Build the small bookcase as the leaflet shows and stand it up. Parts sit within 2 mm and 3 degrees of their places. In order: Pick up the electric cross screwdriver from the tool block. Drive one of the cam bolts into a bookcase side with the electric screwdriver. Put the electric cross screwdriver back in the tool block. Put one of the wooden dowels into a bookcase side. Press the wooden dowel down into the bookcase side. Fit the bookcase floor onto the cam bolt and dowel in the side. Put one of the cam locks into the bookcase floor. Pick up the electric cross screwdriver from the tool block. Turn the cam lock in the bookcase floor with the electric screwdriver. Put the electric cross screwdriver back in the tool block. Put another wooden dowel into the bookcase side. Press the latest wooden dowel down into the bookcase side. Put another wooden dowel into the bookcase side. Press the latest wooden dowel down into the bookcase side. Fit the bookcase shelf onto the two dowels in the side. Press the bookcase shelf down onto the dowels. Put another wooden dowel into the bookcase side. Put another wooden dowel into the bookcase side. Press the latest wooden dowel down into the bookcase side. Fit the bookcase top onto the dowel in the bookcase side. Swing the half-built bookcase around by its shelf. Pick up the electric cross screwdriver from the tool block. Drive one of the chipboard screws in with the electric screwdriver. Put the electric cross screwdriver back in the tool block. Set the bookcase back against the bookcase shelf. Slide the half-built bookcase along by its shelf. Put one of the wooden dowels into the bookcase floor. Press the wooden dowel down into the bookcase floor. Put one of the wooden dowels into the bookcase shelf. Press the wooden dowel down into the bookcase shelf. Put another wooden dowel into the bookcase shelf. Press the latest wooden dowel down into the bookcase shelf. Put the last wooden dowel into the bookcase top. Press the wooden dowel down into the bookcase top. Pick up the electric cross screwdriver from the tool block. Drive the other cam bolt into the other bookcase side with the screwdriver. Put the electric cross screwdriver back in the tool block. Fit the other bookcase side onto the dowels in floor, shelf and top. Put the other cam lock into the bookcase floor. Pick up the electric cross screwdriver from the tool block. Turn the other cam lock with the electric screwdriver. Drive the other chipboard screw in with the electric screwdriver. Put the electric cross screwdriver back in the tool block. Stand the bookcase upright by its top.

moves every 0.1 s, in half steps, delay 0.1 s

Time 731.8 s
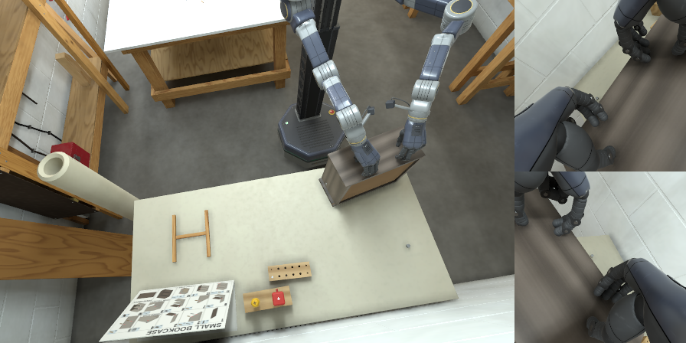C566 R588736358500600498570499429032t513524623i521569624m504572625r488574621l473576609e559712444 L624736371500600499508501600036t515477624i524426625m506426625r490460566l478461560e666670460

hold
Lt508513502m500500501
Lt508514502
Li500501501
Lm500500501
R505572495 L497566496
R509556493506496499500 L497552496t507514502
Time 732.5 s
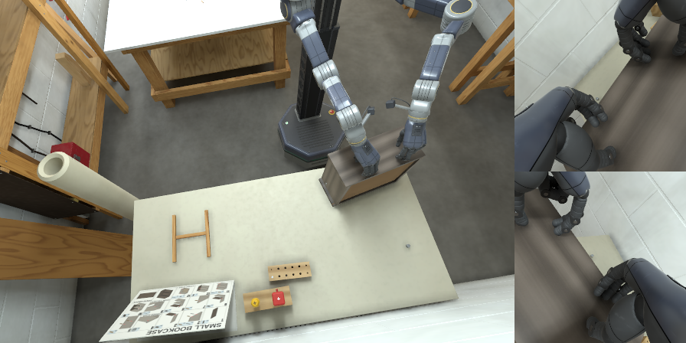C566 R588736358500600498570499429032t513524623i521569624m504571625r488574621l473576609e559712444 L624736370500600499508501600036t515479624i524427626m506428625r490460566l478461560e666670460

R513538490508496499500 L497534496504498497500i500499499
R511518490 L497516496504498499500
R506498497 L498494498
R504476501 L499472504m500497501e505476505
